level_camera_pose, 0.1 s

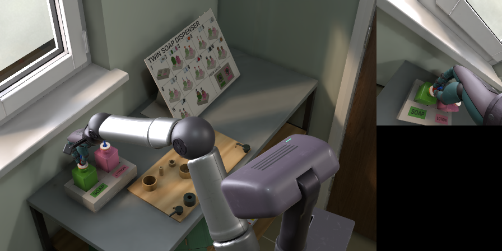R -339 1198 1178, -2 100 3, -71 -3 70, 3, tips 15 38 124, 24 54 126, 6 57 125, -10 43 56, -22 42 51. Base. Camera 1354, -1 67 74, 100 1 0
R415800545498600503429497570003t500500500i500500500m500500500r500500500l500500500 B500500500

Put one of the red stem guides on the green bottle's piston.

R415800545501600499429502570000t501510497i499495498m500494497l501499500
